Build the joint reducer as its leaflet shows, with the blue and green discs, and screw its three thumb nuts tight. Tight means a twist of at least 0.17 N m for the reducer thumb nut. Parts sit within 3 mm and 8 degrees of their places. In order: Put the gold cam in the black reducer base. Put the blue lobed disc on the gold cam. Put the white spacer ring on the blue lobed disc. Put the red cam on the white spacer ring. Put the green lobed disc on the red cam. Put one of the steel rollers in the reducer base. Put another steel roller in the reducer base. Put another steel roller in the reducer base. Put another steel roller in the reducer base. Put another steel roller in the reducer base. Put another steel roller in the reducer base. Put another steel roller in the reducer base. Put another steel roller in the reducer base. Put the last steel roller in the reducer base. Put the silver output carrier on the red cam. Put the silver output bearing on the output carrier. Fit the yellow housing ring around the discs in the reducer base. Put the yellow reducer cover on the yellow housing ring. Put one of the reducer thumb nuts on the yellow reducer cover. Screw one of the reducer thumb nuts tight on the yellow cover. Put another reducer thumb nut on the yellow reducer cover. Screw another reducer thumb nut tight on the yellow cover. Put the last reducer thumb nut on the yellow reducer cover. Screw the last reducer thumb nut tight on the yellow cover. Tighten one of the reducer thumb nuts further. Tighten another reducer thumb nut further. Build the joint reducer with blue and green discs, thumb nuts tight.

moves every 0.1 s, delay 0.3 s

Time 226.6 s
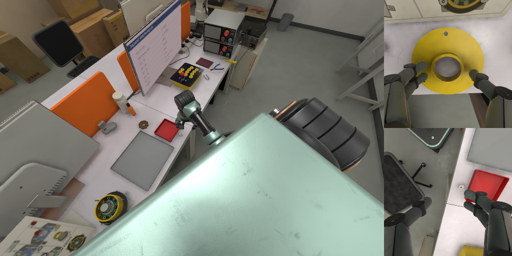C560 R492672350500600500402500520058t500462645i512537646m488537647e539627287 L383714194500600499555501584075t500547645i512455647m488455647e427606150

hold
Lt500495500i500504500m500504500
Li500505500m500505500
Lt500495500i500505500m500505500
Lt500495500i500505500m500505500
L501500499t500495500i500505500m500505500
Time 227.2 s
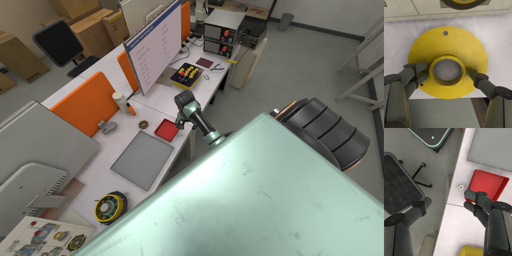C560 R492672350500600500402500520058t500462645i512537646m488537647e539627287 L383716194500600499555501584074t500546645i512455647m488455647e427607151

Lt500495500i500505500m500505500
Lt500495500i500501500m500501500
Lt500497500i500502500m500502500
Lt500490499i500508499m500508499
Lt500483497i500513498m500513498
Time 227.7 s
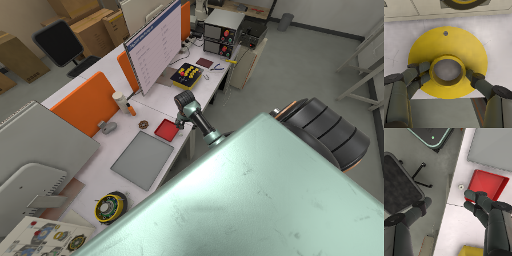C560 R492672350500600500402500520058t500462645i512537646m488537647e539627287 L383716194499600499555501584061t500539645i512461647m488461647e427607151

Lt500482497i500515498m500515498
Lt500481496i500515497m500516497
Li500515498
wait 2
L501494499
L501486499
L500473500500500501500
L501461501
L502451505
L504448511
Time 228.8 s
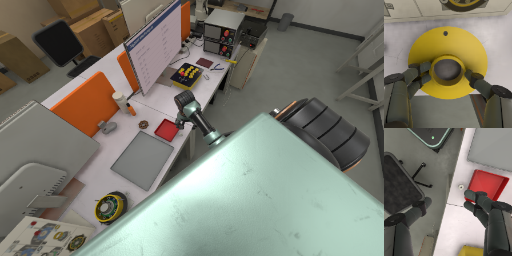C560 R492672350500600500402500520058t500462645i512537646m488537647e539627287 L383712194499600499555501584058t500538645i512463646m488463646e426605149

L508452524
L511458537500499499500
L512467547
L514476552
L515481555
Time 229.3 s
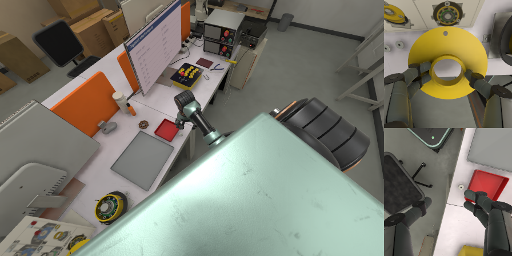C560 R492672350500600501402500520058t500462645i512537646m488537647e539627288 L385687202499600499555502584058t500538645i512463646m488463646e410583141

L515482556
L514486557
L514490557
L512504546500499500500
L510517533
